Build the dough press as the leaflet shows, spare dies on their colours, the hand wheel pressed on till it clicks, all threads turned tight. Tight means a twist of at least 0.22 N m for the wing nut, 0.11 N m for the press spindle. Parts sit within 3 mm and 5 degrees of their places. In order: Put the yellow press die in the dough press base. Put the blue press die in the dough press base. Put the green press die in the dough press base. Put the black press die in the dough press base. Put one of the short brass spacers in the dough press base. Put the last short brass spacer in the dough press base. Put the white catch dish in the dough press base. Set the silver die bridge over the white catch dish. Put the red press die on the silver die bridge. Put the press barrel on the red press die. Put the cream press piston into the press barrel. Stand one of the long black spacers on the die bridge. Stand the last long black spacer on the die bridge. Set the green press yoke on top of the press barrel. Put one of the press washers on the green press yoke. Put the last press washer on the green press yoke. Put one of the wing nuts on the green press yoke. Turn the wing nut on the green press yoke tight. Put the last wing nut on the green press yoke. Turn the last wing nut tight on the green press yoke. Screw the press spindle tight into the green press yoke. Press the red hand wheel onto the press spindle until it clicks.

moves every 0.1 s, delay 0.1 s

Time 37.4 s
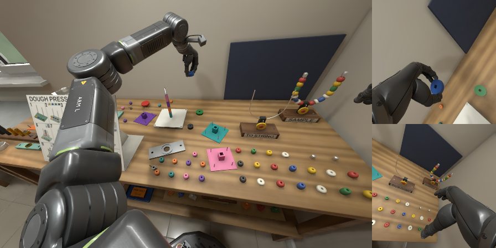C543 R594547296500600500541500591096t515488623i521606624m504606625r487607622l472604602e616521205 L502560410486599510447501415037t516481624i524430626m506428625r489458556l478458551e438527333 E540536

B491523508
B487531511
B484538513
B482543515
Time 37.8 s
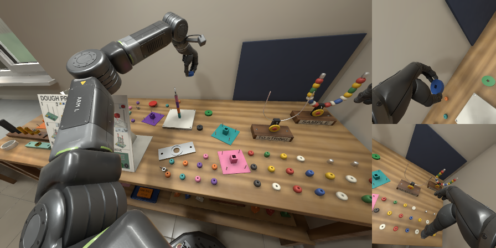C543 R593547296500600500541500591096t515488623i521606624m504606625r487607622l472604602e617521204 L501560410486598510447501415037t516481624i524430626m506428625r489458556l478458551e440527333 E540536

Lt500486498i498509498m501507498 B479549516
L500499499 B477553518
B475559520
B474561521
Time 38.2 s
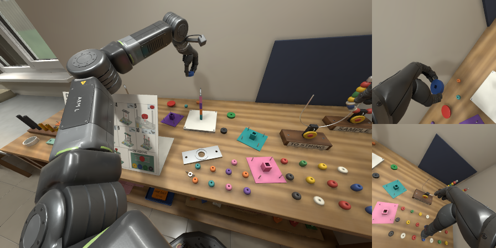C543 R594547296500600500541500591096t515488623i521606624m504606625r487607622l472604602e619521203 L502560410486599510447501415038t515482625i524430626m507428625r489458556l478458551e442527333 E540536

B473563522
B472564523
B473564522
B473564522
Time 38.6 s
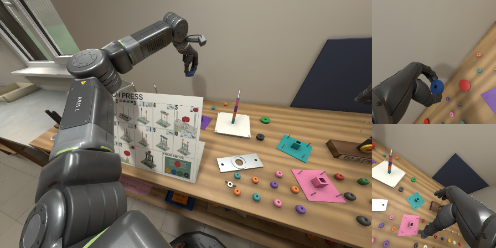C543 R594547296500600500541500591096t515488623i521606624m504606625r487607622l472604602e620521203 L502560410486599509447501415038t515482625i524430626m507428625r489458556l478458551e443527332 E540536

Lt502485497i499508498m500506498 B473562521
B474559521
B476555519
B479550517
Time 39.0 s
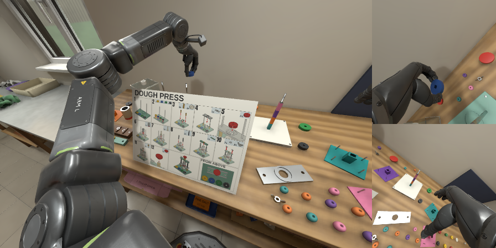C543 R594547296500600500541500591096t515488623i521606624m504606625r487607622l472604602e620521203 L502560410486599509447501415038t515482624i524430626m507429625r489458556l478458551e443527332 E540536

B481545515
B484539514
B487532511
B490525509
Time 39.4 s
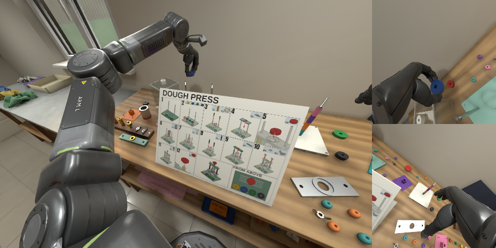C543 R594547296500600500541500591096t515488623i521606624m504606625r487607622l472604602e619522203 L502560410486599509447501415038t515482624i524430625m507429625r489458556l478458551e442527333 E540536

B493517506
B496509503
L502498498500500501500
hold
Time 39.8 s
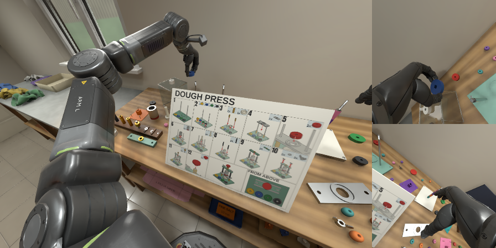C543 R594547296500600500541500591096t515488623i521606624m504606625r487607622l472604602e618522204 L503560410486599509447501415038t515482624i524430626m507429625r489458556l478458551e440527333 E540536

hold
hold
hold
hold
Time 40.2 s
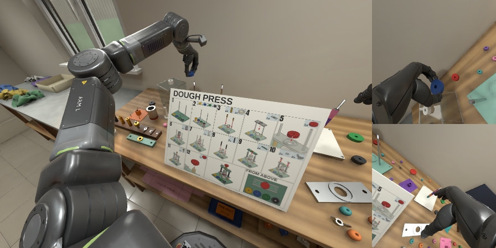C543 R594547297500600500541500591096t515488623i521606624m504606625r487607622l472604602e616521205 L502560410485598509447500415038t515482624i524430626m507429625r489458556l478458551e439527333 E540536

hold
hold
L493493503
L483489508
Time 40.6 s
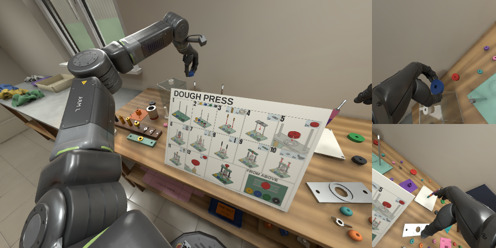C543 R594547296500600500541500591096t515488623i521606624m504606625r487607622l472604602e616521205 L502560410485598509447500415038t515482624i524430626m507429625r489458556l478458551e439527333 E540536

L469491511500503500500
L463497509500508500500
L469505495500513500500
L484510478500518500500
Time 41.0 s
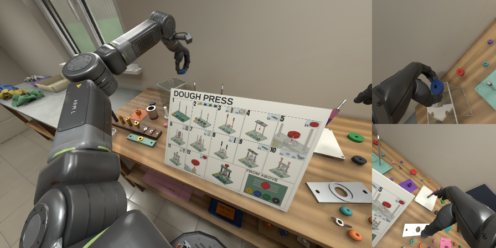C543 R594547296500600500541500591096t515488623i521606624m504606625r487607622l472604602e616521205 L490558414486599510441500419038t515482624i524430626m507429625r489458556l478458551e434529333 E540536

L493512468500521500500
L496512466500521500500t503484497
L495513467500520500500t503482497i498509498m499508498e473513490
R500499499 L495513467500521500500t503480495i498510497m499508497
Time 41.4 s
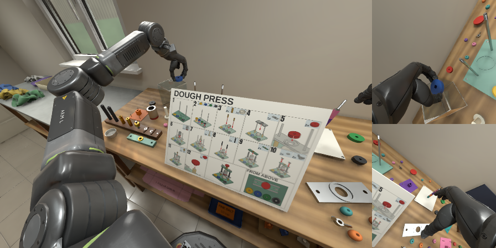C543 R594547296500600500541500591096t515488623i521606624m504606625r487607622l472604602e616521205 L487563403489598514421500439038t516482624i524430626m507429625r489458556l478458551e421535329 E540536

L494513467500521500500t502479495i499511497m500509497
L494513467499521500500
L494513468499520500500t500480495
L495513468499520500500
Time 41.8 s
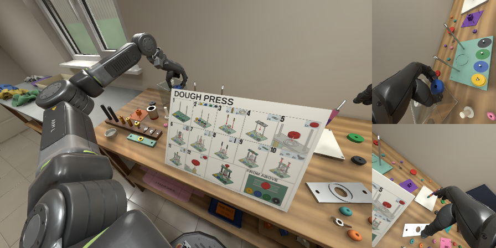C543 R594547297500600500541500591096t515488623i521606624m504606625r487607622l472604602e617522205 L485569390494598517407500464037t517481624i524430625m507429625r489458556l478458551e412541325 E540536

L496514469500521500500t500483497i498509498m500507498
L497513470500521500500t501480496i498510498m499508498
L499513473500521500500t501479496i498511498
L501513477499521500500t501486497i499508498m500506498r500499499
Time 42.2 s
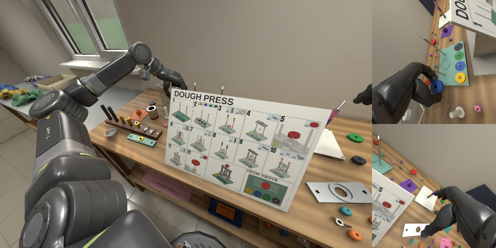C543 R594547297500600500541500591096t515488623i521606624m504606625r487607622l472604602e617522205 L483575379499598518400500492037t516481624i524430625m506429625r489458556l478458551e405547321 E540536

L505513481499521500500t501486498
L507513484499520500500
L511513487500521500500
L513513490500521500500
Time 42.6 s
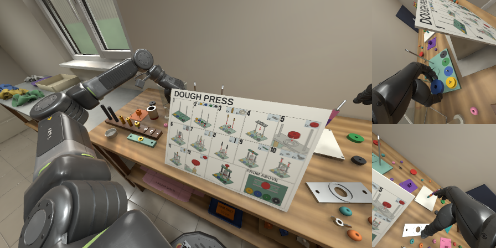C543 R594547297500600500541500591096t515488623i521606624m504606625r487607622l472604602e617522205 L485581372504599517402500521038t516482624i524430625m506429625r490457556l478458551e405548321 E540536

L515514492500521500500e515494512
L515513493500520500500e517494512
L516513493500520499500e518493513
L516514494500521500500
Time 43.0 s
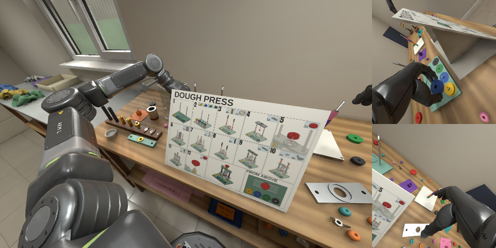C543 R594548297500600500541500591096t515488623i521606624m504606625r487607622l472604602e617522205 L492588369508598515413500549038t516482625i524430625m506429625r490457556l478458551e410547325 E540536

L516513494500521500500
L516513494500520500500
L515513494500520500500
L515513494500521500500
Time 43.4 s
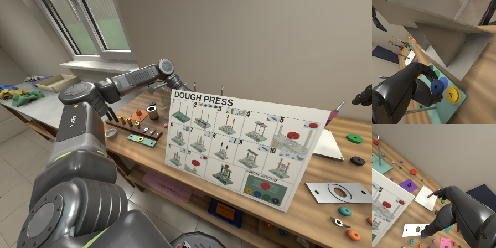C543 R594548297500600500541500591096t515488623i521606624m504606625r487607622l472604602e617522205 L498594367513598512430501572038t516482625i524430625m506429625r490457556l478458551e419546330 E540536

L515512494500520500500
L515512494501518500500e525499510
L512513495501514500500e521499508
L507512496500509500500t500485497i499507499
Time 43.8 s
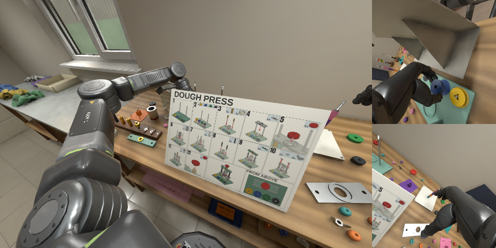C543 R594548297500600500541500591096t515488623i521606624m504606625r487607622l472604602e616521205 L504599365515598508452500588038t516482625i524430625m506429625r490457556l478458551e429546335 E540536

L503507498500505500500
hold
hold
hold
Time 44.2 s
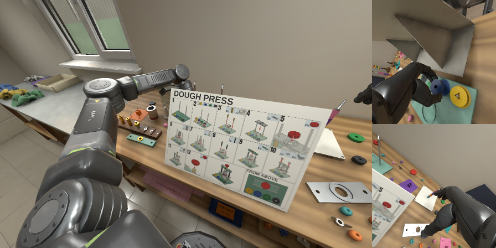C543 R594547297500600500541500591096t515488623i521606624m504606625r487607622l472604602e616521205 L505602364516598507458500591038t515481624i524430626m506428625r490457556l478458551e433546336 E540536

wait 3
L499498498499500502500
L498499498498500503500
L499500498
L500502498
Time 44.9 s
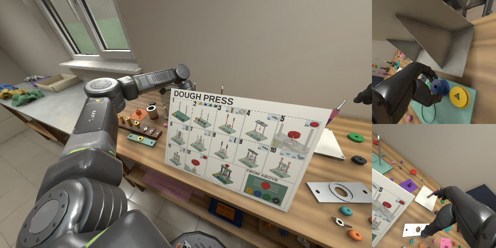C543 R594547297500600500541500591096t515488623i521606624m504606625r487607622l472604602e616521205 L505602364514599506458501591038t515481624i524430626m506428625r490457556l478458551e433546336 E540536

L500503498
L500504499
L500504499
L500504499
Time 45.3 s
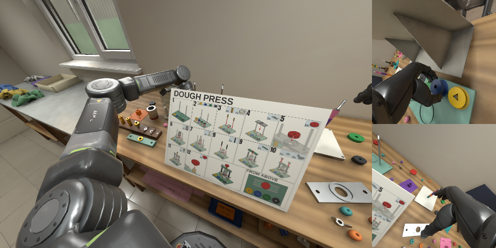C543 R594547297500600500541500591096t515488623i521606624m504606625r487607622l472604602e616521205 L505604364513599505458501591038t515481624i524430626m506428625r490457556l478458551e434547336 E540536

L500504498
L500504499
L500505499
L500504499
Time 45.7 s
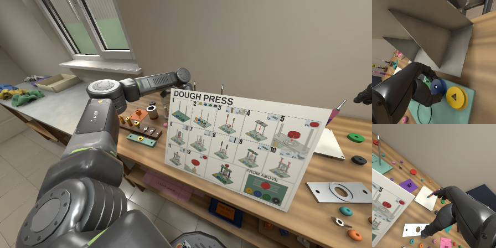C543 R594547297500600500541500591096t515488623i521606624m504606625r487607622l472604602e616521205 L505606364513599505458501591038t515481624i524430626m506428625r490457556l478458551e434547337 E540536

L500502498
hold
L500499499
hold
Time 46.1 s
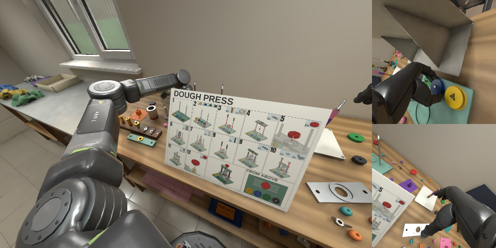C543 R594547297500600500541500591096t515488623i521606624m504606625r487607622l472604602e616521205 L505607364513599505458501591038t515481624i524430626m506428625r490457556l478458551e434548337 E540536

hold
Lt501493499i499504499m500503499
L500499498t500501500i500501500m500501500
Li500499500m500499500
L500499499t500501500i500498500m500498500
Lt500501500i500497500m500497500
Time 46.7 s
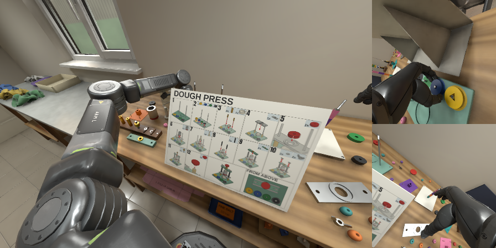C543 R594547297500600500541500591096t515488623i521606624m504606625r487607622l472604602e616521205 L505608364513599505458501591041t515484624i524429626m506427625r490457556l478458551e434548337 E540536

Lt500502500i500497500m500497500
Lt500507500i500489500m500492500r500502504l501502502
L500497498t500504500i500488499r500501504l500501503
L500489498i500490499r500502507l501502505
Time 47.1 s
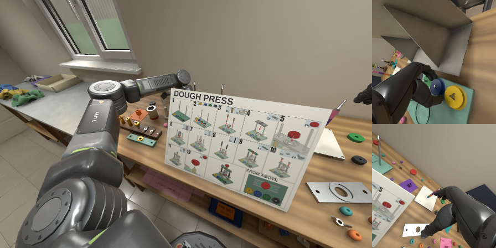C543 R594547297500600500541500591096t515488623i521606624m504606625r487607622l472604602e616521205 L505608364513599505458501591052t515488624i524421626m507421625r490458558l478459552e434548337 E540536

L501477498500499500500i500499500l500501504
L504463497500498500500i500502500r500500503e501486499
L509454495500496500500i500503500r500500502l500500502e502480498
L516449492501492500500r500500502
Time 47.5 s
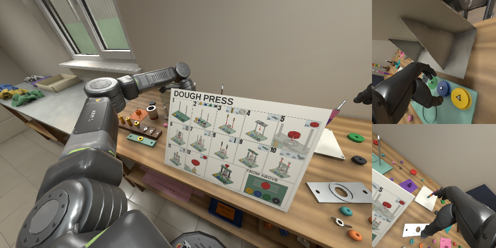C543 R594547297500600500541500591096t515488623i521606624m504606625r487607622l472604602e616521205 L506598363513599505456501590056t515488624i524417625m507418625r490459563l478460557e433546336 E540536

L522451489500489501500r500500502l501500502
L528453487500486500500r500500502
L533456485500484500500
L536458484501483500500e512479498
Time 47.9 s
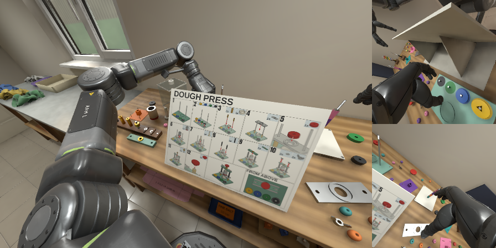C543 R594547297500600500541500591096t515488623i521606624m504606625r487607622l472604602e616521205 L515579360512599508442501581056t515488624i524418625m507418625r490459566l479460559e435538336 E540536

L537459483501482500500e514476497
L537459483500482500500e516476496
L536459483500482500500e518475495
L535461484500483499500
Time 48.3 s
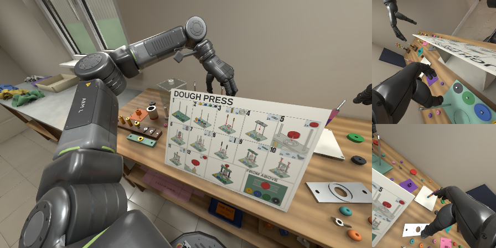C543 R594547297500600500541500591096t515488623i521606624m504606625r487607622l472604602e616521205 L530562354509599511424500565056t515488624i524418625m507418625r490459566l479460559e440529334 E540536

L533463484501484499500
L526471487501487500500
L519478491501491500500
L510488495500495499500
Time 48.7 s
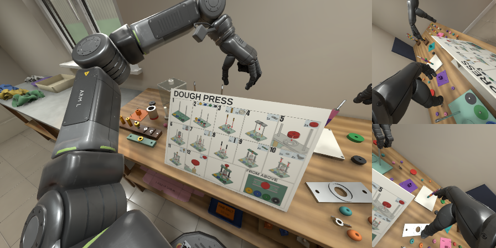C543 R594547297500600500541500591096t515488623i521606624m504606625r487607622l472604602e616521205 L542549349506599513412499548056t515488624i524418625m507418625r490459566l479460559e448520332 E540536

hold
hold
L499499499500500500500
hold
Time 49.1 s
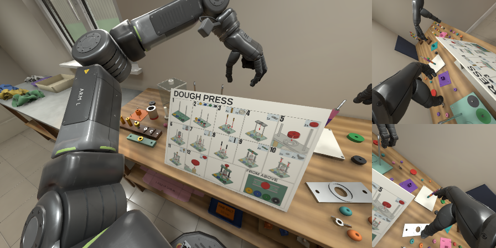C543 R594547297500600500541500591096t515488623i521606624m504606625r487607622l472604602e616521205 L544547348507599513411500545056t515488624i524418625m507418625r490459566l479460559e449518331 E540536

B500498501
B501492502
B502484505
B503475508
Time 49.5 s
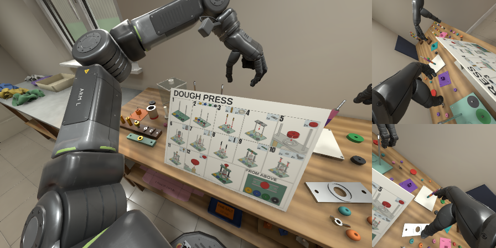C543 R594547297501600500541500591096t515488623i521606624m504606625r487607622l472604602e616521205 L544547348507599513411500545056t515488624i524418625m507418625r490459566l479460559e450518331 E540536

B505467511
B506459513
B507452515
B507447517
